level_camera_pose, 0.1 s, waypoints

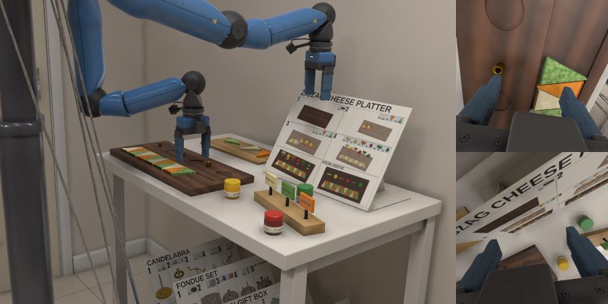R 271 248 1597, 0 100 0, 30 0 -95, 94. L -100 453 1620, 0 100 0, -80 0 -60, 85. Base. Camera 520, 1 26 96, 100 -2 0
R568562649500600500530500405094 L475613655500600500420500440085 B500500500

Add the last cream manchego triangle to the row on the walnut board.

L484613668501600500421500439085 B500501500
